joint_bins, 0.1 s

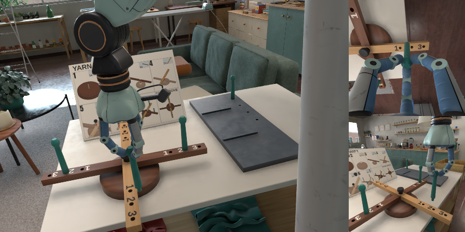R joints -55 23 105 -10 49 -83, 263 385 208, 0 -2 -100, -82 57 -2, 16, tips 0 -16 146, 14 8 146, -14 8 146. Torso joints 268. Base. Camera -224 371 531, 87 -16 -47, -23 -97 -9

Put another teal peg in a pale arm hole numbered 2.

124 132 124 128 130 130 2 128 128 128 128 128 128 128 128 128 128 128 128 128
